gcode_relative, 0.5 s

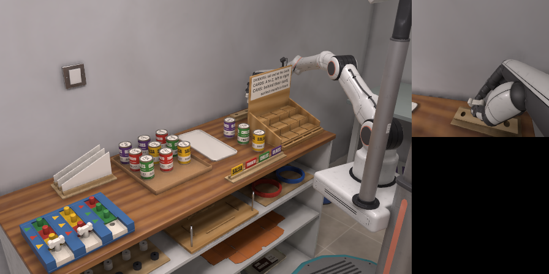R 850 84 120, -15 72 -68, 96 26 7, 2, tips 21 48 177, 23 78 179, 9 64 90, -14 60 80, -31 59 72. Base. Camera -838 1124 820, 82 -38 -44, -42 -91 0

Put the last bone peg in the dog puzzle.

G91 G1 X-58.5 Y38.6 Z120.9 A-3.5 B-1.8 C0.4 S0.6
